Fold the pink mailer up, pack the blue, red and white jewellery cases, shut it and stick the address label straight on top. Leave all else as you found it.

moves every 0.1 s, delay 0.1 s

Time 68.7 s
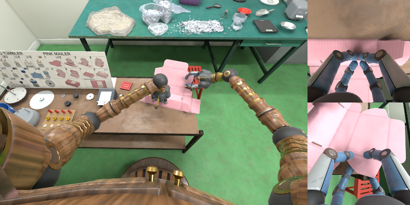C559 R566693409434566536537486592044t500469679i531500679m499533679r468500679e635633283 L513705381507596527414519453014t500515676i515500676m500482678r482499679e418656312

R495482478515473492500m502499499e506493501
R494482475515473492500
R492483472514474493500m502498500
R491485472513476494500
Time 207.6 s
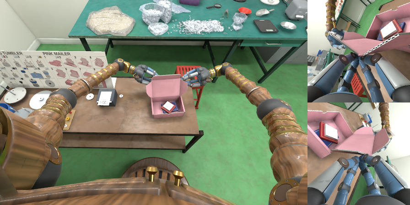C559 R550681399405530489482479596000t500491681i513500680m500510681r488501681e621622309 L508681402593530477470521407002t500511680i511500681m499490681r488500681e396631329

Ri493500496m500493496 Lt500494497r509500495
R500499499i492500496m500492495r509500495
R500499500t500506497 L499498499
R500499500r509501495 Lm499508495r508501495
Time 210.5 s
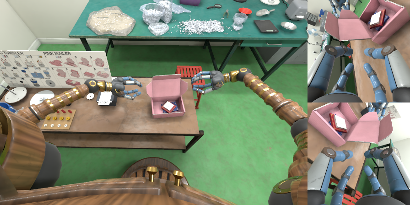C559 R571681394411544512502478597050t500465679i535500679m500535679r465500679e644619286 L473681386586544527519522404050t500535679i535500679m500465678r465500679e352623286

R508499498500502500500 L508499503500502500500 B498498508
R509499497 L509499504500502500500 B497498510
R511499496500502500500 L510499505501502500500 B497497511
R513500496500503500500 L512499506501503500500 B496496513
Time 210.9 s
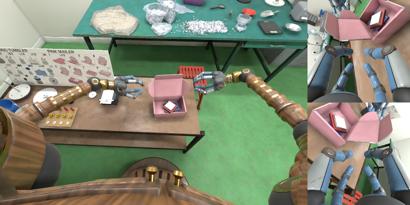C559 R576681393412544515506478597050t500465679i535500679m500535679r465500679e645620282 L478681388587543524516523404050t500535679i535500679m500465678r465500679e355624291

R515499496501503500500 L515499506500503500500 B495496515
R516499495500503500500e505499492 L516500507500503500500 B495496516
R518499494500504500500e506498491 L517499507500503500500 B495496517
R519499494500504500500e506499489 L518499508500503500500 B494495519
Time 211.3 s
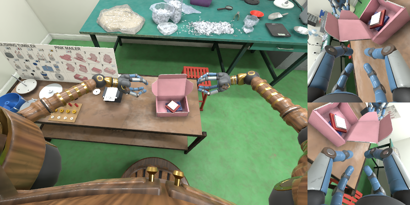C559 R583681391413544520511478597050t500465679i535500679m500535679r465500679e648620277 L485681392588544520511522403050t500535679i535500679m500465678r465500679e359625299

R519499493500504500500e505501489 L520499508500504500500 B494495520
R520499492500504500500e505501488 L521499508500504500500 B494495521
R522499492500504500500e505501487 L522499508500504500500 B493494522
R521499492500504500500e505501487 L522499508501504500500 B493494523
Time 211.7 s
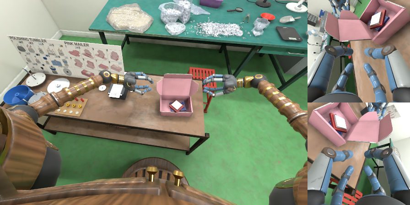C559 R591681389414544525516478596050t500465679i535500679m500535679r465500679e651620271 L494681395589544514505522403050t500535679i535500679m500465678r465500679e366626307

R522499491500505500500e505500486 L523499507501505500500 B493494523
R522499490500505500500e505500485 L524499508500505500500 B493494523
R522499489500505500500e505501485 L524499507500504500500 B493494524
R522500489500505500500e505501485 L524499507500504500500 B493494524
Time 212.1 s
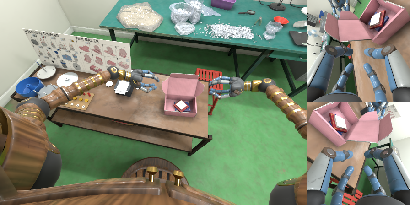C559 R602681385416544532525478594050t500465679i535500679m500535679r465500679e654620262 L505681399590544507497522403050t500535679i535500679m500465678r465500679e374627318

R521499489500504500500e504501486 L524499506500504500500 B493494524
R521499489500504500500e503501486 L524499505500505500500 B493494524
R520499489500505500500e503501485 L523499505501504500500 B493494523
R519499488500505500500e503500485 L523499505501504500500 B493494523
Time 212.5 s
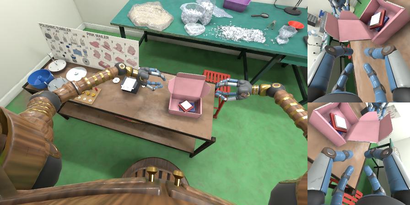C559 R611681381419544538531478593050t500465679i535500679m500535679r465500679e656620255 L515681401590544501491522403050t500535679i535500679m500465678r465500679e383627324

R519498488501504500500e503500486 L522499504500504500500 B493494522
R518498489500504500500 L521499504500504500500 B494495521
R517499489500504500500 L520500503500504500500 B494495520
R515499489500503500500 L519499503500503500500e521498514 B494495519
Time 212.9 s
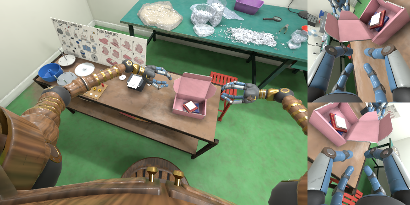C559 R619681376421544543537478590050t500465679i535500679m500535679r465500679e657620247 L525681403590544495484522404050t500535679i535500679m500465678r465500679e392627331

R514499490500503500500 L518499502501503500500e519497513 B495495518
R513498490500503500500 L516498501501503500500e518498511 B495496516
R511499491500503500500 L515499501500503500500e518500509 B495496515
R509499491500503500500 L513499501500502499500e517500508 B496497513
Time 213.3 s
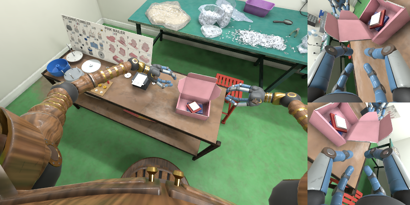C559 R626681372424544547542478588050t500465679i535500679m500535679r465500679e657621241 L533681404589544490479522405050t500535679i535500679m500465678r465500679e400626336

R508499492500502500500 L511500500500502500500 B497497512
R507499494500502500500 L509499500500502500500 B497498510
R506499495 L507499500 B497498508
R503499496500501500500 L506499499 B498498506
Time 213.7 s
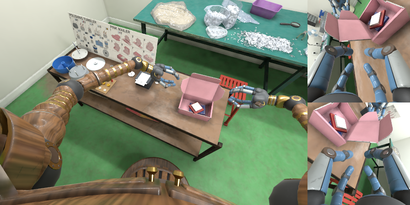C559 R629681370425544549544478587050t500465679i535500679m500535679r465500679e657621237 L537681404589543488477522405050t500535679i535500679m500465678r465500679e404625338

R502498497 L503499500500501500500 B499499504
R501499498 L501499500
hold
hold
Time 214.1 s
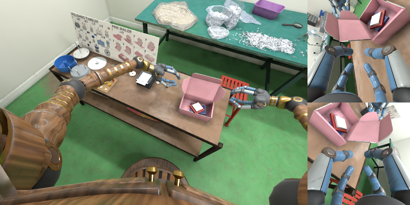C559 R629681369425544549544478587050t500465679i535500679m500535679r465500679e657621237 L538681404589544487476522405050t500535679i535500679m500465678r465500679e406625339

R497499497498505496500 L498499496501495504500
R495499495496510493500 L497500494502490508500
R494498494496511492500 L496498493502489509500
R495499495496510492500 L497499494502490508500
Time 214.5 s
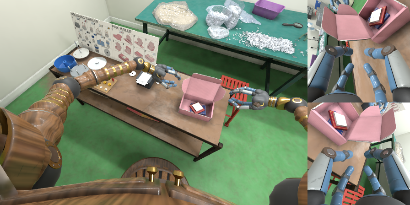C559 R628682368435552555552478583050t500465679i535500679m500534679r465500679e660617230 L537682403585552498485522404050t500535679i535500679m500465678r465500679e399619340

R495500496496509493500 L497500495502490508500
R495499496497509494500e512474494 L497501494501490508500e494460517
R495499496497509493500e513469498 L497499494502491508500e500457519
R495499496497508493500 L498499494502492507500e506460518
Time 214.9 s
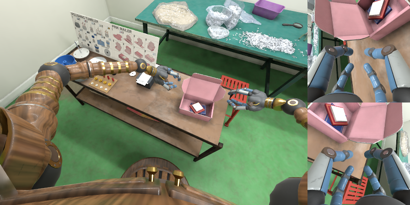C559 R627683367450562560562476575050t500465679i535500679m500534679r465500679e664606226 L536682401577562513497524403050t500535679i535500679m500465678r465500679e395602346

R494498497497507495500 L499499495501492506500e509464516
R495499497497507496500 L501499494500493505500e509480510
R495499498498506496500 L501498494501494504500e504496503
R495499498498506495500e510461520 L501499494501493504500e501510497
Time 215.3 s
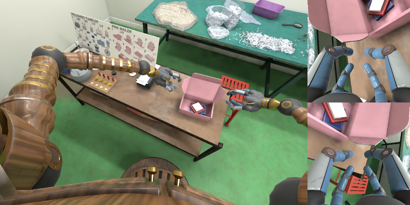C559 R625683366461568563568475569050t500465679i535500679m500534679r465500679e669591229 L536683399571567522505525403050t500535679i535500679m500465678r465500679e397592350

R494498497498507495500e508457525 L500499495501493505500e499522493
R492497497498506496500e505470520 L501498496501493505500e501528491
R490497498498505497500e501493508 L504498496501494504500e504530491
R490497499499505497500e498514496 L506498494502494503500e506525493
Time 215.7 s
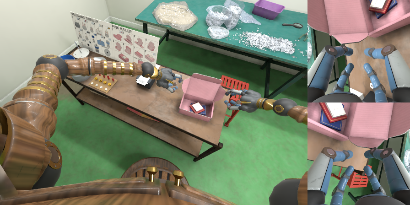C559 R623683366469571563571473565050t500465679i535500679m500534679r465500679e672579235 L537682398564571528512527404050t500535679i535500679m500465678r465500679e397603347

R492497500499505498500 L506497493502495502500e507519495
R493497499500504498500 L506496492501497501500e506511498
R491496499500501499500 L506497492
R489496498i501499501 L506497492
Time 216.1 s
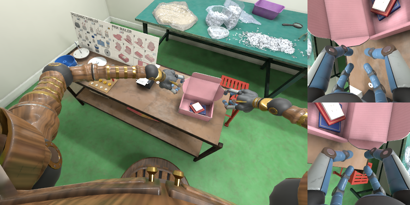C559 R620682366474572564574472561050t500465679i534501678m500534679r465500679e670587231 L540681395561572532516528406050t500535679i534500679m500465678r465500679e398608345

R488496499 L507497491
R488497499i502499501 L507497491
R489498500 L507497492
R490498500 L506498494i501501501
